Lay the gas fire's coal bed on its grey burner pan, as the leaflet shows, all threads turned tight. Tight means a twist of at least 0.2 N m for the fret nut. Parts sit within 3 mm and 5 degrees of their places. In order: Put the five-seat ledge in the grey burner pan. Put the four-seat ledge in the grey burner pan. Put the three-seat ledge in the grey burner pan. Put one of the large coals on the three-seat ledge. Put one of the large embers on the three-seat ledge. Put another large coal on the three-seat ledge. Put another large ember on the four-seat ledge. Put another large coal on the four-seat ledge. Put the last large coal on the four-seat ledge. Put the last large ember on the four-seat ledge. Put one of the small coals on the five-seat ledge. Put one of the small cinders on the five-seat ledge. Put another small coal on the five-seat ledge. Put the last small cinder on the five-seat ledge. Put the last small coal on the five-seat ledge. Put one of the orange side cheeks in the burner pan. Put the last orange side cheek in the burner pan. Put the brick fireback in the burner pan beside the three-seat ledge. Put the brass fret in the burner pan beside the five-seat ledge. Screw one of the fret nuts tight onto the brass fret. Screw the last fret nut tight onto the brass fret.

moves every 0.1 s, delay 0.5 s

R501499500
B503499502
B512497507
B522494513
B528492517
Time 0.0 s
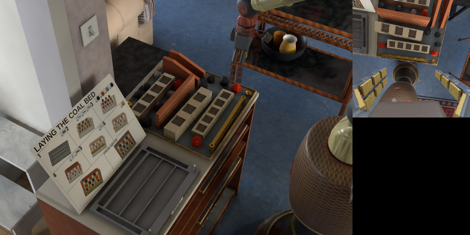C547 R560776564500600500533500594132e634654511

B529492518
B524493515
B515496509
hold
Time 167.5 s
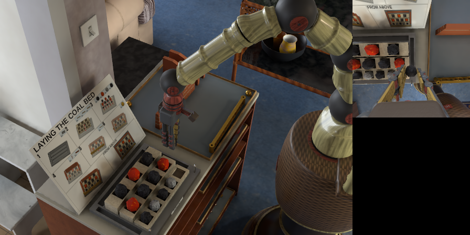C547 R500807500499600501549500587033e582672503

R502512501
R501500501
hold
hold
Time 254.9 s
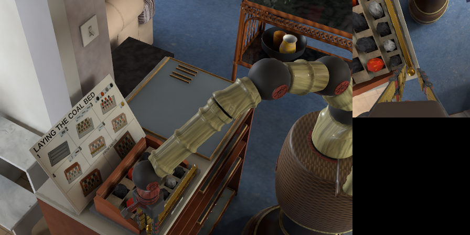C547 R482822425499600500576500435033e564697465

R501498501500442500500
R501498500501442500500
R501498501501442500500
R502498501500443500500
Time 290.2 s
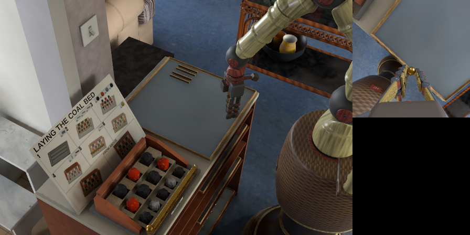C547 R553820550500600501469499595024e608665522

R480494466499481501500
R480494466499481501500
R481495467499481500500
R481495467499481500500
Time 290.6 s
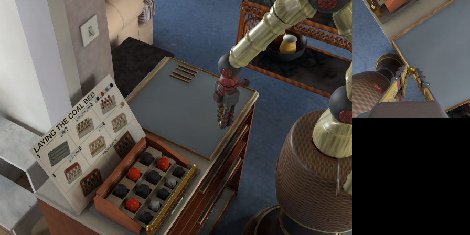C547 R545818536500600501445499583024e605665516

R480495467499481501500
R481495466499481501500
R482495466499481500500
R481496467499481500500
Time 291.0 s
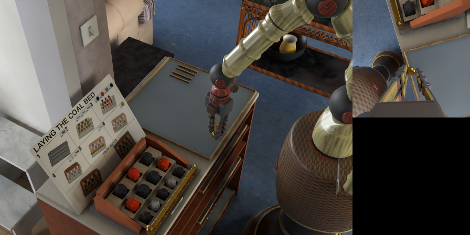C547 R537817521500600501424499565024e602665510

R480497468499482501500
R483500470499484501500
R487502475499488501500
R493502485500493500500
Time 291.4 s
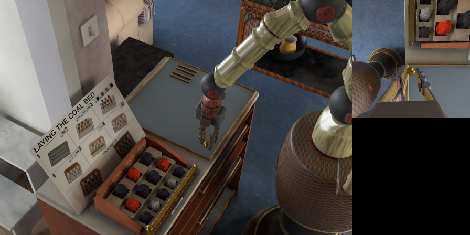C547 R529815507499600500410499543024e598666505

hold
hold
R501498502499500501500
hold
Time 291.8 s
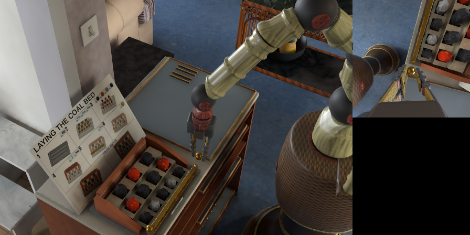C547 R522815494500600500402499518024e593668499

hold
hold
hold
R502498501
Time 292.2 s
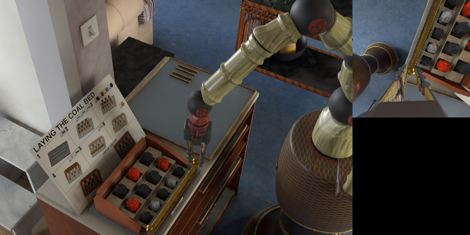C547 R520816489500600500401500512024e591670498

R502498502
hold
hold
hold
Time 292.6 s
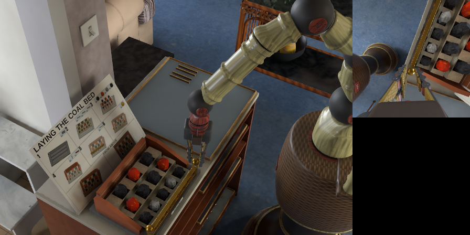C547 R519816490499600500401499512024e591670498

R500501502
R500504503500501500500
R500504503
R500502502
R501502501
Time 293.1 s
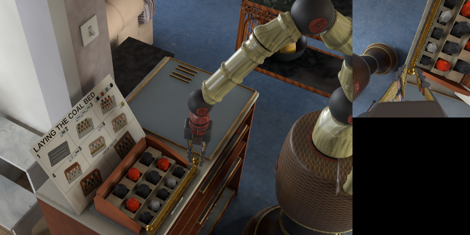C547 R520816490499600500401499512024e591669498

R502503501
R502505500
R501505500
R501503501
